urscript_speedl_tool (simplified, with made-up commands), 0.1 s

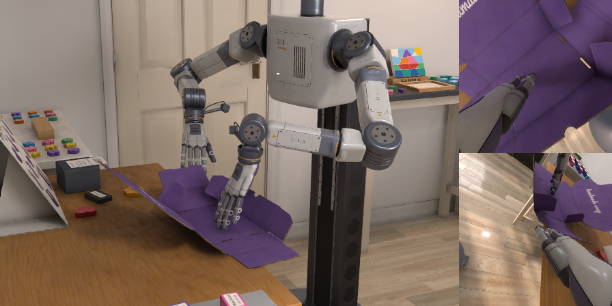R -94 624 1948, -1 100 8, 8 8 -99, 29, tips 55 104 75, 27 144 97, 5 152 103, -17 141 102, -40 123 85. L 59 622 1605, 44 84 30, 77 -53 35, 30, tips 55 -104 75, 27 -144 96, 4 -153 102, -18 -145 98, -40 -121 88. Base. Camera 1493, 0 28 96, 100 0 0

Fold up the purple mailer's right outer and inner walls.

right: speedl(in_tool([-0.042, 0.084, -0.087, 0.01, -0.06, -0.61]), a=5)
right: rq_move(175)
right: set_thumb([0.000, 0.000, 0.000])
right: set_index([0.000, 0.000, 0.000])
right: set_middle([0.000, 0.000, 0.000])
right: set_ring([0.000, 0.000, 0.000])
right: set_little([0.000, 0.000, 0.000])
left: speedl(in_tool([0.000, 0.000, 0.000, 0.00, 0.00, 0.00]), a=5)
left: rq_move(216)
left: set_thumb([0.000, 0.000, 0.000])
left: set_index([0.000, 0.000, 0.000])
left: set_middle([0.000, 0.000, 0.000])
left: set_ring([0.000, 0.000, 0.000])
left: set_little([0.000, 0.000, 0.000])
set_base([0.000, 0.000, 0.00])
